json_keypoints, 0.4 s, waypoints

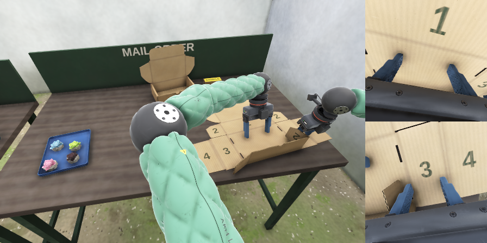R 735 -229 848, 24 1 -97, 7 -100 0, 55. L 797 -67 837, -34 -3 -94, 8 -100 0, 90. Base. Camera 312 350 1416, 73 -14 -67, -21 -98 -3
{"right": {"points": [706.6, -230.7, 964.7, 732.2, -191.7, 848.0, 737.5, -266.2, 848.2]}, "left": {"points": [837.6, -63.4, 950.1, 801.3, -121.3, 837.3, 792.5, -12.0, 837.3]}, "base": [0.0, 0.0, 0.000]}

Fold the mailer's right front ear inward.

{"right": {"points": [704.1, -182.2, 959.4, 713.8, -144.6, 839.9, 719.1, -219.3, 840.3]}, "left": {"points": [835.7, -64.0, 938.1, 798.7, -121.4, 825.1, 790.9, -11.8, 825.4]}, "base": [0.1, 0.0, 0.000]}
